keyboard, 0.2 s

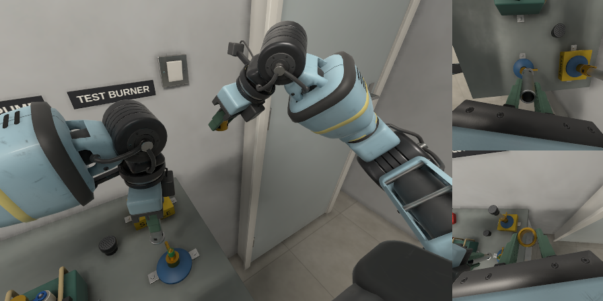R -12 209 436, -47 76 44, 68 0 73, 35. L -144 344 267, -7 100 5, -26 -7 96, 24. Base. Camera 534, 0 55 83, 100 0 0

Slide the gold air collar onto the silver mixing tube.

R> x5 L> d8 f22 w3 k1 q7 l3 x24
